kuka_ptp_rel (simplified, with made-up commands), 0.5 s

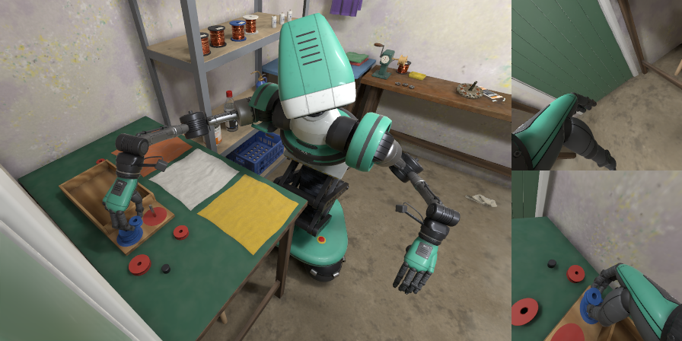R joints 105 37 -56 67 66 -78 9, 750 -239 883, 0 0 -100, 97 25 0, 25, tips 15 26 124, 23 68 125, 6 66 125, -10 43 56, -22 42 51. L joints -27 19 63 137 68 -75 -20, 311 459 684, 0 0 -100, -100 0 0, 96, tips 15 12 123, 21 -106 124, 4 -106 125, -13 -107 122, -28 -104 102. Torso joints 77. Base. Camera 895 311 1488, -59 -44 -68, -59 81 -1

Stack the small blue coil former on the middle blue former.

R: PTP_REL {A1 1.83, A2 -1.86, A3 1.05, A4 -9.92, A5 0.26, A6 1.51, A7 -7.34}
R: GRIP(10.7)
